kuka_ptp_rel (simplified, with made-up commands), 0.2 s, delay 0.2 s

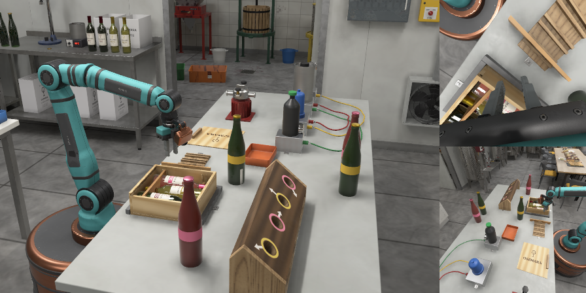R joints 6 -17 118 0 79 29, 479 -42 136, 0 0 -100, 57 82 0, 30. Base. Camera 1142 -1710 938, -24 88 -40, 97 26 0

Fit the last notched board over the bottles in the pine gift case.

PTP_REL {A1 -3.49, A2 -0.50, A3 0.95, A4 0.04, A5 -0.44, A6 -7.64}
